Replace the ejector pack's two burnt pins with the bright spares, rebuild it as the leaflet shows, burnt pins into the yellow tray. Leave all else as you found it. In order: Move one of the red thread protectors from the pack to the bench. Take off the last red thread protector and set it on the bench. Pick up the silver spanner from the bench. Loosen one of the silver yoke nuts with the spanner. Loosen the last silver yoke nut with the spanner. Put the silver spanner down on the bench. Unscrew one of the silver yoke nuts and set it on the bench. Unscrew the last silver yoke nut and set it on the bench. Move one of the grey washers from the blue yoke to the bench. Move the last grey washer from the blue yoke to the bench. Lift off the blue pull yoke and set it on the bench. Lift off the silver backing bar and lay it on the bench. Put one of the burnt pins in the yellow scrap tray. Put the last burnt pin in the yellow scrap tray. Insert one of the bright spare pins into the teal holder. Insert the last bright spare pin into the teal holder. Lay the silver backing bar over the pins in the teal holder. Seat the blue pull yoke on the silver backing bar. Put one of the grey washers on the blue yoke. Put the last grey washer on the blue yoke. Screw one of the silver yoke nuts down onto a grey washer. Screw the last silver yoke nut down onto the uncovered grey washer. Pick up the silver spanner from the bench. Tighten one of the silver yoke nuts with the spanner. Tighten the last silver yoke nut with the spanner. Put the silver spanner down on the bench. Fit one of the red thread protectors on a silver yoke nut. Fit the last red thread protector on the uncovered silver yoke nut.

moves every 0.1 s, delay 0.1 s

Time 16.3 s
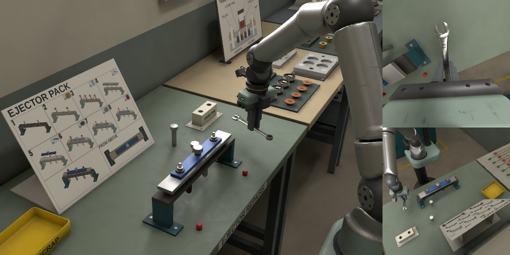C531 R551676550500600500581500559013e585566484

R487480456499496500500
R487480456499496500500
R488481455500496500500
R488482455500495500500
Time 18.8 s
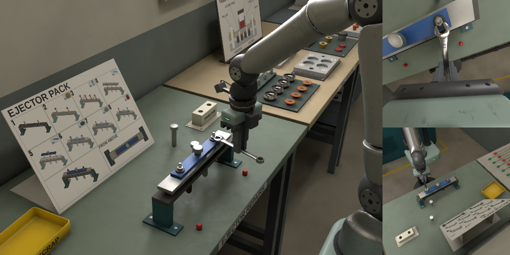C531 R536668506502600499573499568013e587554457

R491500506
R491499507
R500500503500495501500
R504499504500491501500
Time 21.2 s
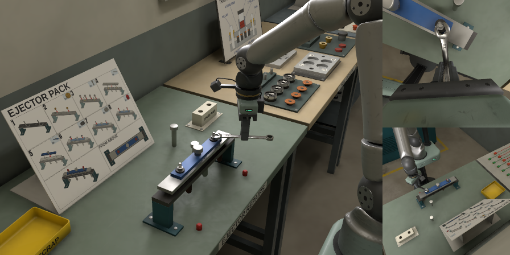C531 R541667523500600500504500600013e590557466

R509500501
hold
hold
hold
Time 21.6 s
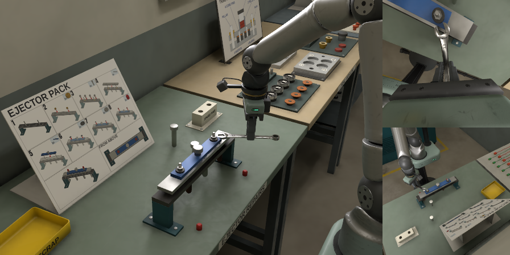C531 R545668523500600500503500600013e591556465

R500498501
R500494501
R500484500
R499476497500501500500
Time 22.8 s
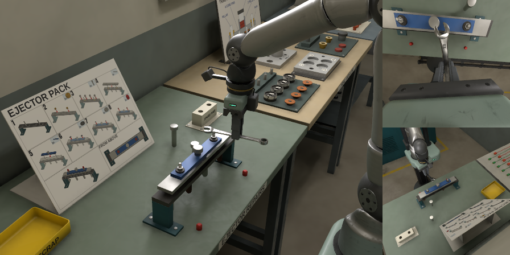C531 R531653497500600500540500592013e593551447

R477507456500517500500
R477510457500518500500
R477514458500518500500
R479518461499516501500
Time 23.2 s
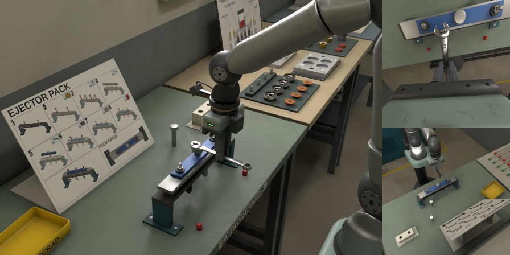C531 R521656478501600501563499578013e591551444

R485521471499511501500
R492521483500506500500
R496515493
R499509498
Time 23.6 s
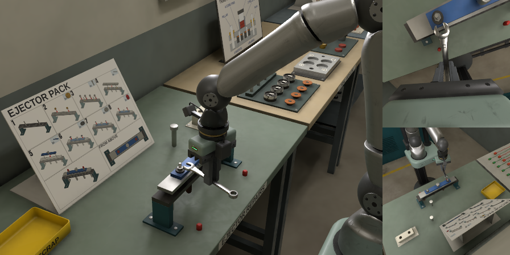C531 R515665467501600500573499568013e585553446

R500505500
R500503500
R500501500
hold
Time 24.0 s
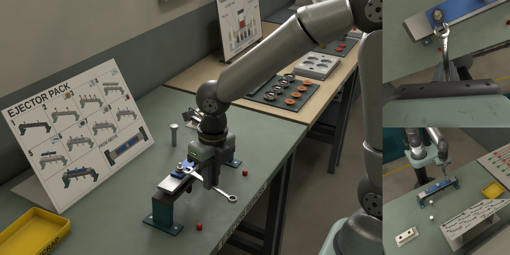C531 R515668466500600500573499568013e583553448

hold
R498500502
R496501503
R494501503
R494500503e497502508
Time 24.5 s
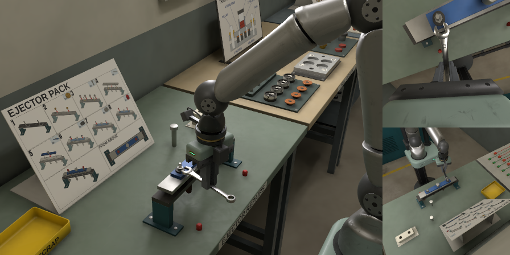C531 R513668467501600500573500568013e582553449

R495500504
R493500505500500501500
R493500503
R496500502
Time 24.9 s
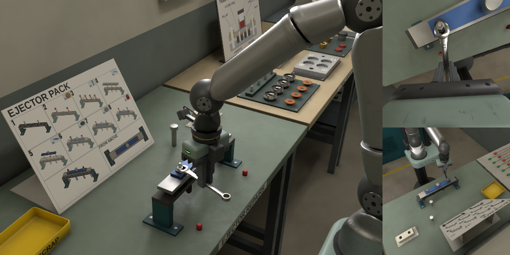C531 R511668469501600500574500567013e581554452

R497500501
R498500501500499500500
R501499502500495500500
R503499504500491500500
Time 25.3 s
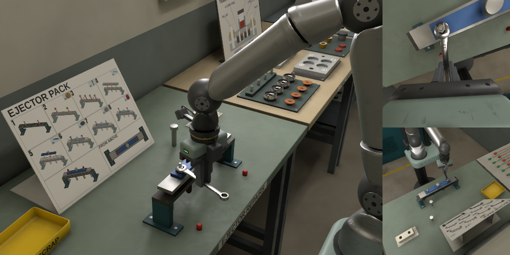C531 R510668470501600500573499568013e580555452

R505500506500488500500
R505500507500486500500
R506500508500485500500
R505500509500484500500
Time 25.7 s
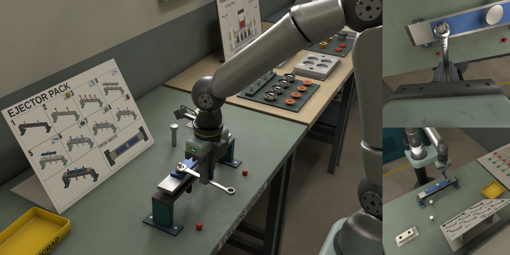C531 R513668473500600500560500580013e582555453

R505500509500484500500
R504500510500484500500
R504500510500484500500
R503500510500485500500
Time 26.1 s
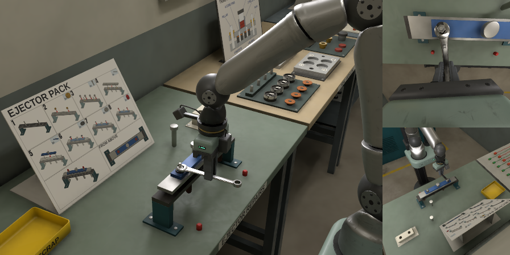C531 R515668477500600500539500592013e583554454

R502500510500485500500
R502500510500485500500
R501500510500485500500
R501500510500485500500
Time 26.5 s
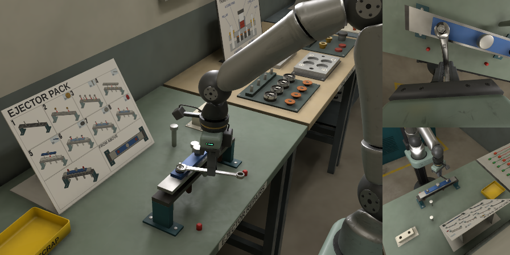C531 R516668481500600500517500599013e584555456

R501500508500487500500
R501500506501491500500
R501500501501498500500
R501500497500504500500
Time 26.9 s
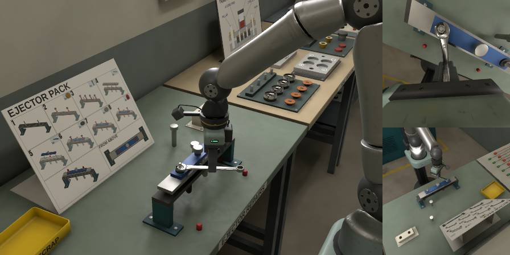C531 R516668485500600500501500600013e584555458

R504499497
R508499500
R512500502
R513500502
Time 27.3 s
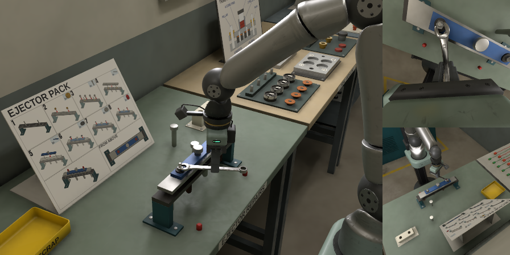C531 R519668484500600500505500600013e585555456

R509500501
hold
hold
hold
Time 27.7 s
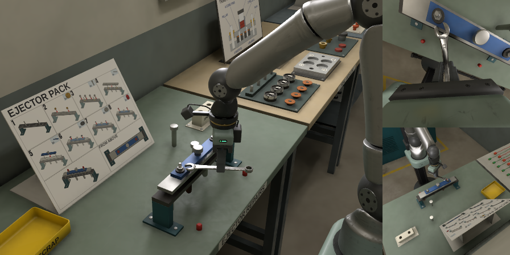C531 R522668485500600500504500600013e587554455

R500498500
R500494501
R503485507500502500500
R506479516500504500500
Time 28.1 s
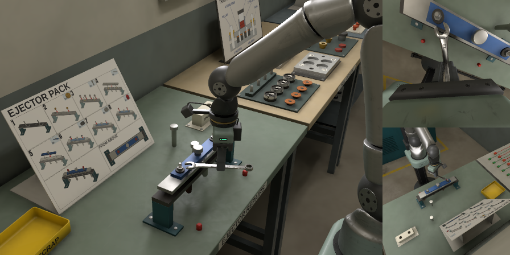C531 R522666485500600500505500600013e587554454

R511480530500507500500
R516486541500511500500
R519493547500514500500
R519498548500515500500
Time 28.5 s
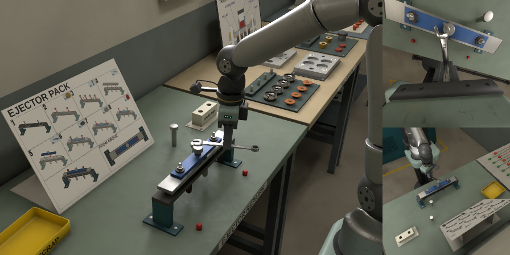C531 R528658500500600500518500598013e590553453

R519502549500515499500
R519504549500515499500e502508528
R518507548501514500500
R519509548501513500500
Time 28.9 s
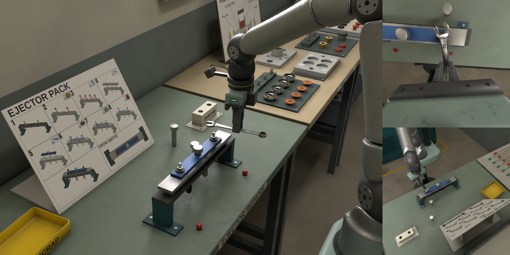C531 R536660521501600499540500592013e591556464

R518511547500513500500
R518513547500513500500
R518515547501513500500
R518516546501513500500
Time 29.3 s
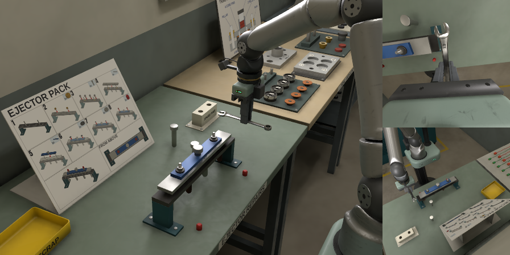C531 R544665542501600499558500582013e591562477

R518518545501514500500
R517520544501514500500
R516523543501514500500
R516527542501514500500
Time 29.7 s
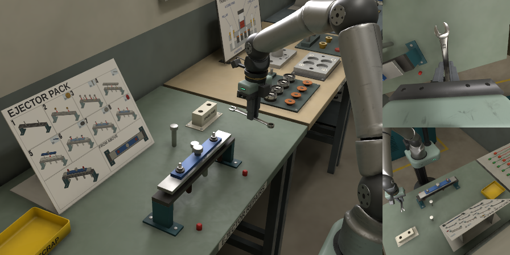C531 R552673562501600500574500568013e590571491

R515531538500513501500
R513535534500511501500e502531530
R509537524501507500500e501528524
R505536514501504500500
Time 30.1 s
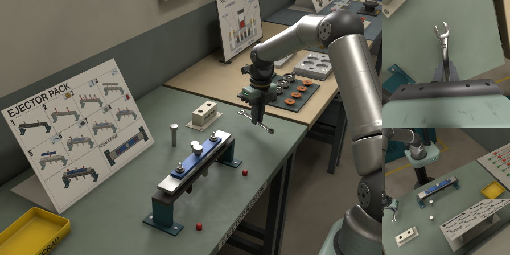C531 R559688578500600499585501553013e589584504

R502526506
R500515502
R500508500
R500505500
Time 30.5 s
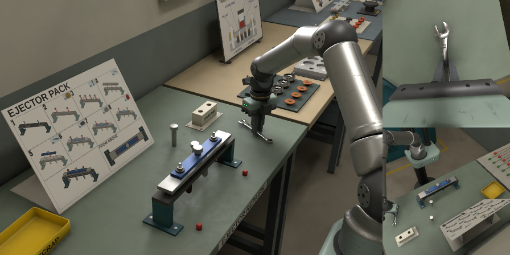C531 R559698581500600500586500551013e589591510

hold
R499501500500500500518
hold
hold
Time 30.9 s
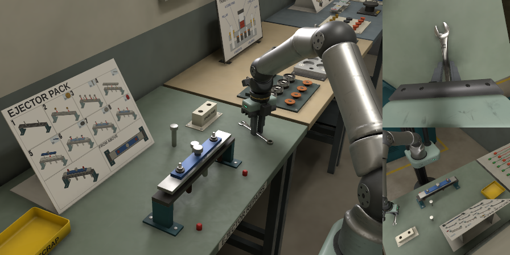C531 R559699581500600499586500551031e589592510

hold
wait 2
R500495500
R500490499
R496484493500504500500
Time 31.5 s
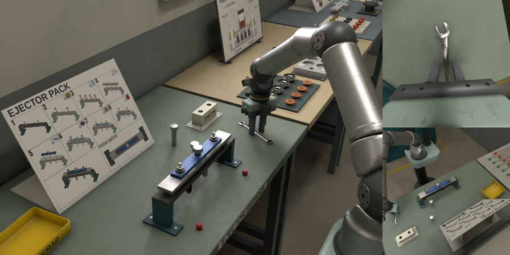C531 R559698581500600499586500551031e589592510

R491480487500510500500
R485476479500519500500
R481474472500528500496
R479474469500533500500
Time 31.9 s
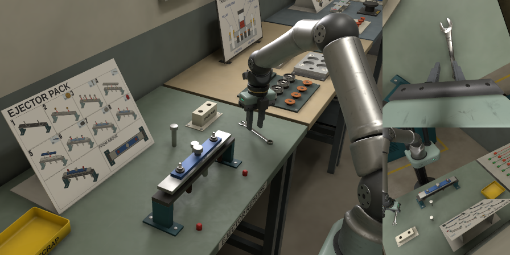C531 R556690575500600500593500537031e586584504

R478475468500534500500
R477476467500535500500
R477476466500535500500
R476476465499534500500
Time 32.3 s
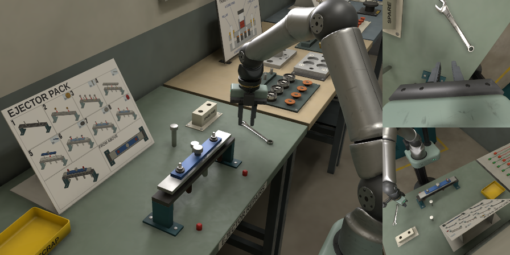C531 R546678561500600500599500485027e579573491

R476477465499534500500
R476478465499534500500
R476478465500534500500
R476479466500535500500
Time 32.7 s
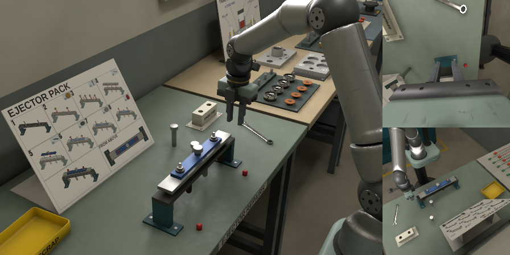C531 R535668546500600500578500438027e575566477

R477482466499534500500e498490476
R477484467499530500500e499491479
R478486468500525499500e498493480
R482493474500517499500
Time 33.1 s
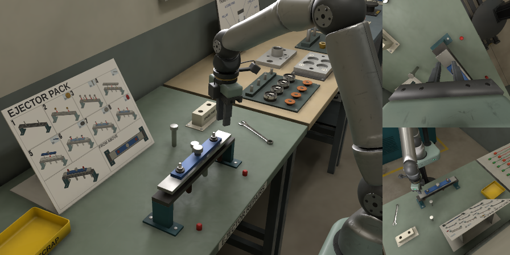C531 R525660531500600500538500408027e573561465

R489500483500508500500
R495505493500503501500
R498506498
R499505500
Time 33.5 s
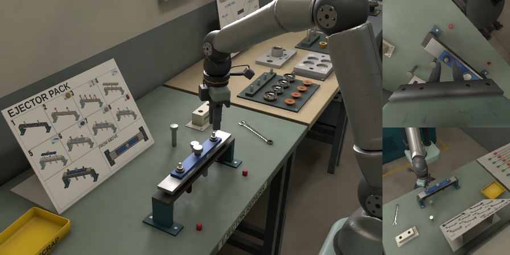C531 R519659522500600500522500403027e572560461

R500503500
hold
hold
hold
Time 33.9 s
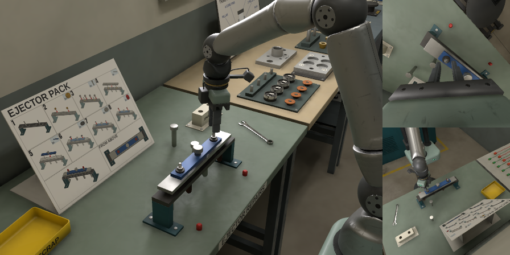C531 R519660522500600500523500403027e572560461

R500505500
R500509500
R499512500
R500512500
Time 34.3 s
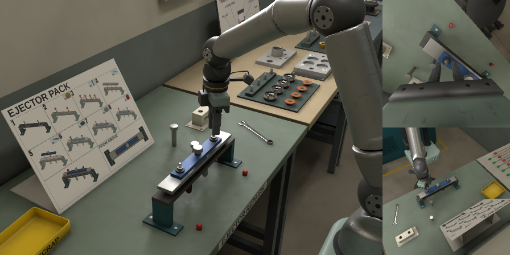C531 R519663522500600500523500403027e571560462

R500511500
R500508500
R500505500
R500503500
